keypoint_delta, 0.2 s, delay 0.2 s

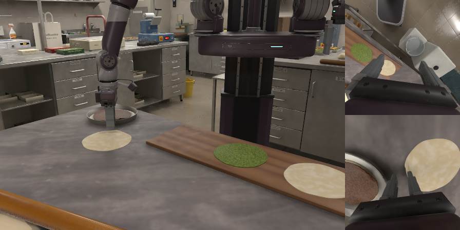R -227 373 1013, -1 100 -3, 10 -3 -99, 29. L 502 106 876, 0 100 0, 98 0 -18, 94. Base. Camera 408, 0 32 95, 100 1 0

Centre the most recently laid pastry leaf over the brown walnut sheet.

R497500484502501497500500496 L500500500 B500500500
